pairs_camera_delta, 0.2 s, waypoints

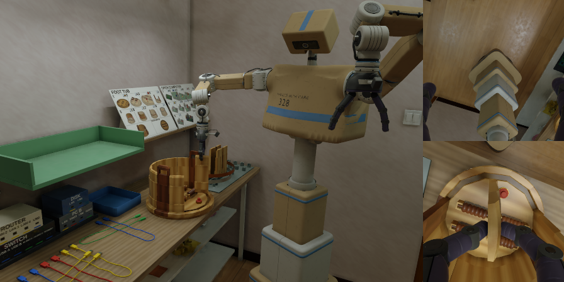R -48 84 1564, -2 98 21, -14 21 -97, 7, tips 0 -11 145, 0 12 146. L 416 -42 872, -2 97 24, -100 -3 4, 126, tips 0 75 146, 0 -74 147. Base. Camera 716, 2 -97 -24

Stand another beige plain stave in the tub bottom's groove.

R: position x=-22 y=+12 z=-50 rotation rx=+0.2 ry=-19.5 rz=-4.4 grip=-7 thumb thumb_x=+0 thumb_y=+29 thumb_z=-19 index index_x=+0 index_y=-43 index_z=-31 | L: position x=+0 y=+0 z=+0 rotation rx=+0.1 ry=+0.0 rz=+0.0 | base forward=+0 left=+0 turn_left=+0.0
